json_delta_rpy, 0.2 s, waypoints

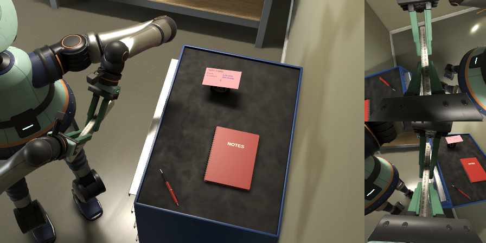R 345 122 230, -37 61 -70, 86 51 0, 16. L 324 158 225, 35 -60 -72, -86 -51 0, 16. Camera 1120 -55 1490, -45 30 -84, 52 85 2

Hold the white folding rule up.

{"right": {"position": {"x": 0.9, "y": -0.1, "z": 0.0}, "grip": 0.00}, "left": {"position": {"x": -1.3, "y": -1.0, "z": 0.2}, "rotation": {"roll": 0.0, "pitch": -0.1, "yaw": -0.6}, "grip": 0.00}}
